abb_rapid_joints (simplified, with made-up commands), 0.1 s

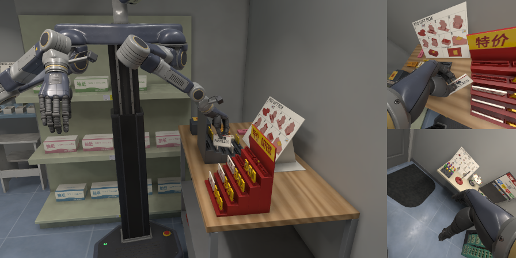R joints 44 80 -60 101 56 -96 44, 532 -193 415, 0 0 -100, 100 0 0, 96, tips 15 -12 123, 21 106 124, 4 106 125, -13 107 122, -28 104 102. L joints -36 98 131 130 -75 -18 31, 260 388 208, 21 7 -98, 48 -87 4, 1, tips 14 -41 124, 23 -57 125, 6 -57 125, -10 -43 56, -22 -41 51. Torso joints 707. Base. Camera 1415 -47 700, -91 24 -35, 25 97 1
T_ROB_R: MoveAbsJ [43.6,80.0,-59.8,101.4,56.0,-96.4,43.9], v10, fine, tool0;
T_ROB_R: g_MoveTo 96.0;
T_ROB_R: Set_thumb [14.9,-12.0,123.1];
T_ROB_R: Set_index [21.1,105.6,124.2];
T_ROB_R: Set_middle [3.9,106.3,125.3];
T_ROB_R: Set_ring [-12.6,106.7,121.6];
T_ROB_R: Set_little [-28.2,104.4,102.2];
T_ROB_L: MoveAbsJ [-35.9,97.8,130.9,129.8,-74.8,-17.6,31.2], v10, fine, tool0;
T_ROB_L: g_MoveTo 1.0;
T_ROB_L: Set_thumb [14.5,-40.9,124.0];
T_ROB_L: Set_index [23.3,-56.8,125.2];
T_ROB_L: Set_middle [5.7,-57.0,125.1];
T_ROB_L: Set_ring [-10.2,-42.8,55.8];
T_ROB_L: Set_little [-21.8,-41.5,51.2];
Set_torso [707.1];
Set_base [0.0,0.0,0.0];

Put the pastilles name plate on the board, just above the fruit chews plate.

T_ROB_R: MoveAbsJ [43.6,80.1,-59.8,101.4,56.0,-96.4,43.9], v10, fine, tool0;
T_ROB_L: MoveAbsJ [-41.4,91.6,126.6,127.7,-68.7,-20.4,19.6], v300, fine, tool0;
T_ROB_L: g_MoveTo 0.0;
T_ROB_L: Set_thumb [15.1,-50.3,120.8];
T_ROB_L: Set_index [23.2,-52.1,123.8];
T_ROB_L: Set_middle [5.5,-52.6,123.2];
T_ROB_L: Set_ring [-10.6,-42.3,56.0];
T_ROB_L: Set_little [-21.1,-40.7,52.0];
Set_base [0.0,0.1,0.0];
